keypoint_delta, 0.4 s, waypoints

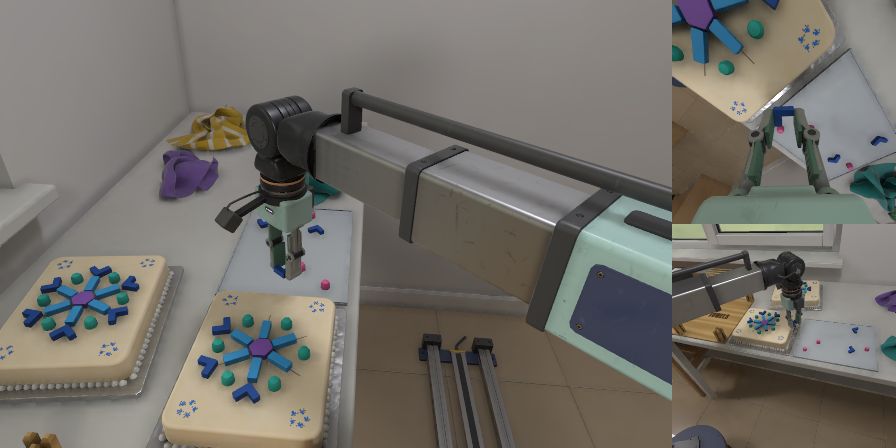R -65 442 569, 0 100 0, -71 0 70, 25. Base. Camera 538, 2 54 84, 100 -3 0

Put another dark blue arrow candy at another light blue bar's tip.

R484505437495500500506501499 B500500500
